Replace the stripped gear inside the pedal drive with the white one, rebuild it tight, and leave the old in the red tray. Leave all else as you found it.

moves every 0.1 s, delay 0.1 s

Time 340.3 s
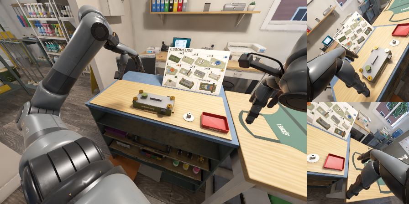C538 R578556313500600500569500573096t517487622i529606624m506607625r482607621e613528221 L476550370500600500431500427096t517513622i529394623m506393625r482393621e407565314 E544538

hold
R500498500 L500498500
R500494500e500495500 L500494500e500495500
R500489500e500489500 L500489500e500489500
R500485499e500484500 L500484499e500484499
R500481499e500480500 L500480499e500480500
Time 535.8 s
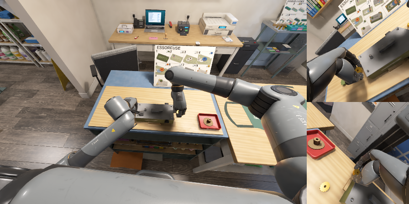C553 R537636334500600501519501402017t516529624i525562625m506563624r487542557e590565298 L473633334500600499503499400017t517470623i525437625m506436624r487458557e411613248 E506553

R480500488499469500500e478484512 L511506499499469501500
R487506492500480500500e487498505 L507514498499485501500
R493505496500490500500 L503512499
hold
R500500500 L500500500500500501500
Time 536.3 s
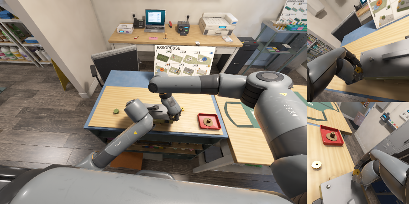C553 R529637329500600500558500419017t516529624i525562625m506563624r486542556e580557304 L477637333500600499541499409017t517470623i525437625m506436624r487458557e427620251 E506553

hold
hold
R500501501 L501501500
R500502501 L501502500
R500503500 L501503500
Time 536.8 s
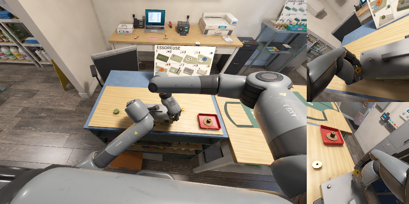C553 R529638330500600500558500419017t516529624i525562625m506563624r486542556e579557304 L477637333499600499541500409017t517470623i525437625m506436624r487458557e427620251 E506553

R501503500 L501503500
R501503500 L500503500
R500503500 L500503499
R499503500 L500503499
R500503500 L500503500
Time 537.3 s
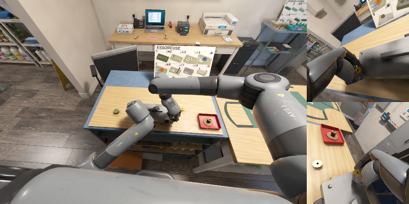C553 R529639330500600500558500419017t516529624i525562625m506563624r486542556e579558304 L477639333499600499541500409017t517470623i525437625m506436624r487458557e427620251 E506553

R500502500
hold
hold
R500500500501511500500 L500500499500511500500e485496500
R500500500501523500500 L500500499500524500500
R500500500500535500500 L500501498500535500500
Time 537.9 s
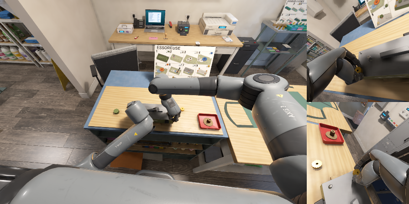C553 R529640330500600500552500415017t516529624i525562625m506563624r486542556e579559304 L477640333499600499535500406017t517470623i525437625m506436624r487458557e424619251 E506553

R500501500500543500500e518503492 L500501498500543499500t501485496r500499500
R501501500500546501500t504517495 L500501498499547499500
R501500499500547501500e529501486 L499501498499547500500
R500500499500547501500 L499501498500547500500
R500501499500547500500e533498480 L499501498500548499500
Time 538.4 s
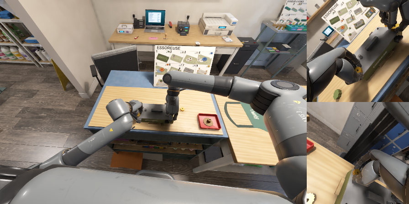C553 R529640329501600500476500403017t516529624i525562625m506563624r486542556e591561298 L477640333498600500457499410017t516470623i525437625m506436624r486457557e402607252 E506553

R501501499500548500500 L499501498499548499500
R500501499500548501500e534493475 L498501499499547500500e484465535
R500501499501547501500 L498501499499547500500
R501501499501546500500 L498501500499547500500e506485535
R501501500501544500500 L499501500499544499500
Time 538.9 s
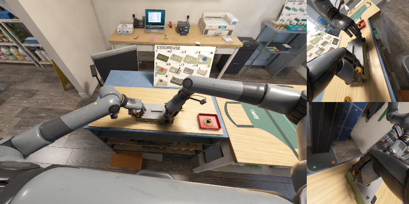C553 R529640329501600500409500459017t517529624i525562625m506563624r486542556e608557286 L477639333498600501402498478017t516470623i525438625m506436624r486457557e389587269 E506553

R501501500501540500500 L499500500499541499500
R500501500501537500500 L499500500499537500500
R500501500500534501500 L500501500499534501500
R499501499501533501500e512520478 L500501500499534501500
R499501499501535500500 L500500500500536500500
